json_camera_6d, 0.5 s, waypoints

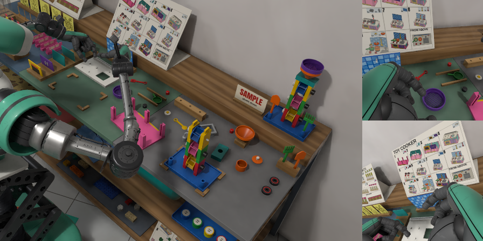R -283 -272 1420, -76 -19 63, 63 -47 62, 46, tips 15 5 124, 15 88 126, 6 43 74, -10 40 66, -22 39 59. L -385 -269 1528, 42 87 25, -64 48 -60, 20, tips 15 -22 124, 16 -72 126, 6 -43 74, -10 -40 66, -21 -39 59. Base. Camera 1079, 10 -73 -67
{"right": {"position": [-0.283, -0.272, 1.420], "rotation": [-0.174, -0.864, -0.472, 0.632, -0.466, 0.620], "gripper": 0.046, "thumb": [0.015, 0.005, 0.124], "index": [0.015, 0.088, 0.126], "middle": [0.006, 0.043, 0.074], "ring": [-0.010, 0.040, 0.066], "little": [-0.022, 0.039, 0.059]}, "left": {"position": [-0.385, -0.269, 1.528], "rotation": [0.645, -0.095, -0.758, -0.637, 0.481, -0.602], "gripper": 0.020, "thumb": [0.015, -0.022, 0.124], "index": [0.016, -0.072, 0.126], "middle": [0.006, -0.043, 0.074], "ring": [-0.010, -0.040, 0.066], "little": [-0.021, -0.039, 0.059]}, "base": [0.000, 0.000, 0.000]}

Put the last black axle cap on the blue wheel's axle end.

{"right": {"position": [-0.245, -0.232, 1.464], "rotation": [-0.308, -0.951, -0.031, 0.740, -0.260, 0.620], "gripper": 0.021, "thumb": [0.015, 0.023, 0.125], "index": [0.015, 0.073, 0.126], "middle": [0.006, 0.043, 0.074], "ring": [-0.010, 0.040, 0.066], "little": [-0.021, 0.039, 0.059]}, "left": {"position": [-0.385, -0.269, 1.528], "rotation": [0.646, -0.096, -0.758, -0.637, 0.480, -0.603], "gripper": 0.020, "thumb": [0.015, -0.022, 0.124], "index": [0.015, -0.071, 0.126], "middle": [0.006, -0.044, 0.073], "ring": [-0.010, -0.040, 0.066], "little": [-0.021, -0.039, 0.059]}, "base": [0.000, 0.000, 0.000]}
